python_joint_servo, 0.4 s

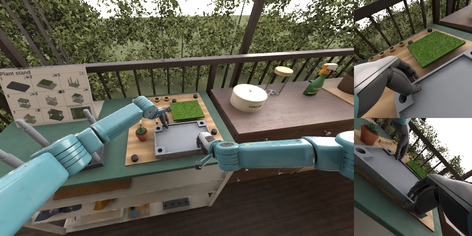R joints 75 39 -105 115 10 -66 93, 486 -112 40, 21 4 -98, 96 16 21, 15, tips 15 31 124, 24 62 125, 6 61 125. L joints 64 14 -63 60 43 -56 58, 636 57 41, -8 -36 -93, -98 -12 13, 15, tips 16 -31 125, 24 -62 125, 6 -61 125. Torso joints 339. Base. Head 0 44. Camera 139 0 560, 72 0 -69, 0 -100 0
right.servo_j([1.315, 0.678, -1.833, 2.014, 0.180, -1.158, 1.623])
right.gripper.move(0.015)
right.move_thumb(0.015, 0.031, 0.124)
right.move_index(0.024, 0.062, 0.125)
right.move_middle(0.006, 0.061, 0.125)
left.servo_j([1.119, 0.238, -1.106, 1.054, 0.744, -0.983, 1.018])
left.gripper.move(0.015)
left.move_thumb(0.016, -0.031, 0.125)
left.move_index(0.024, -0.062, 0.125)
left.move_middle(0.006, -0.061, 0.125)
torso.move(0.339)
base.move(0.000, 0.000, 0.000)
head.move(-0.001, 0.761)

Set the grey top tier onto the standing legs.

right.servo_j([1.315, 0.678, -1.832, 2.013, 0.181, -1.157, 1.622])
right.gripper.move(0.003)
right.move_thumb(0.015, 0.036, 0.124)
right.move_index(0.024, 0.054, 0.125)
right.move_middle(0.006, 0.053, 0.125)
left.servo_j([1.118, 0.237, -1.107, 1.050, 0.742, -0.979, 1.018])
left.gripper.move(0.000)
left.move_thumb(0.015, -0.039, 0.125)
left.move_index(0.024, -0.056, 0.125)
left.move_middle(0.006, -0.058, 0.125)
